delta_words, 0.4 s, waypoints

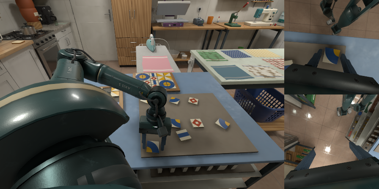R 437 165 -239, 0 100 0, -58 0 82, 110. L 43 468 276, -3 96 -27, -100 -1 9, 60. Base. Head 55 38. Camera 1406, 0 61 79, 100 0 0

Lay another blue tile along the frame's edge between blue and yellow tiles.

R right 0 L down 1 close 20 B500500500 E500500
